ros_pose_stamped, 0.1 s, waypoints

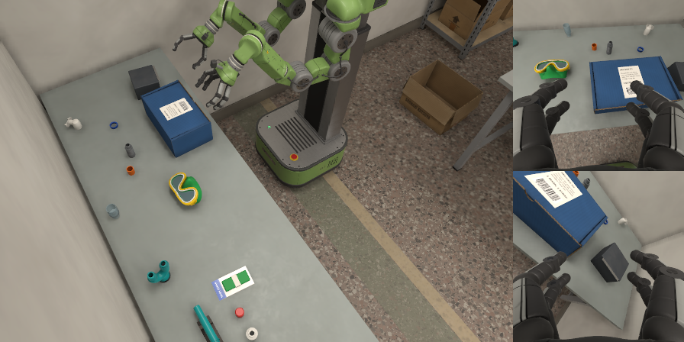R 565 -171 189, 83 2 -56, 44 -63 63, 90, tips 18 -53 147, 18 53 147, -18 53 147, -18 -53 147. L 617 128 256, 73 -8 -68, -11 -99 0, 89, tips 19 53 147, 18 -52 147, -18 -53 146, -18 52 147. Base. Camera 1032 1111 1378, -29 -45 -84, -85 53 1
right_pose: {position: {x: 0.5650, y: -0.1715, z: 0.1891}, orientation: {x: 0.796, y: 0.383, z: 0.427, w: 0.193}}
right_gripper: {position: 0.0899}
right_thumb: {thumb_x: 0.0184, thumb_y: -0.0527, thumb_z: 0.1468}
right_index: {index_x: 0.0184, index_y: 0.0532, index_z: 0.1466}
right_middle: {middle_x: -0.0184, middle_y: 0.0528, middle_z: 0.1470}
right_ring: {ring_x: -0.0184, ring_y: -0.0527, ring_z: 0.1465}
left_pose: {position: {x: 0.6168, y: 0.1277, z: 0.2558}, orientation: {x: 0.915, y: -0.052, z: 0.399, w: 0.023}}
left_gripper: {position: 0.0892}
left_thumb: {thumb_x: 0.0186, thumb_y: 0.0528, thumb_z: 0.1471}
left_index: {index_x: 0.0184, index_y: -0.0524, index_z: 0.1469}
left_middle: {middle_x: -0.0184, middle_y: -0.0528, middle_z: 0.1463}
left_ring: {ring_x: -0.0184, ring_y: 0.0523, ring_z: 0.1470}
base: {forward: 0.0000, left: 0.0000, turn_left: 0.000}

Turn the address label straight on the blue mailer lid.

finished: true
